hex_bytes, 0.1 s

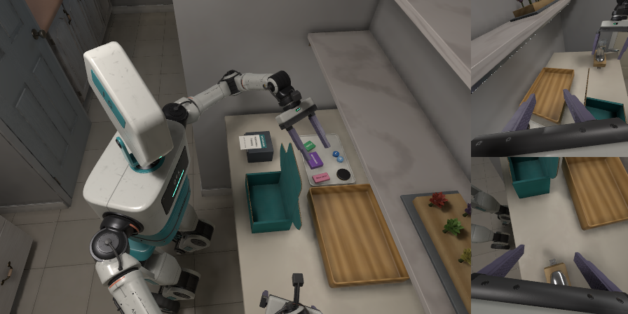R 163 947 181, 11 93 35, 96 0 -29, 128. L 278 786 616, 51 59 -63, -83 15 -53, 71. Base. Camera 1089, 1 80 60, 100 -1 0

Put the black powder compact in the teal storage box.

80080080080080080000070274C86B85C78A787721800800800
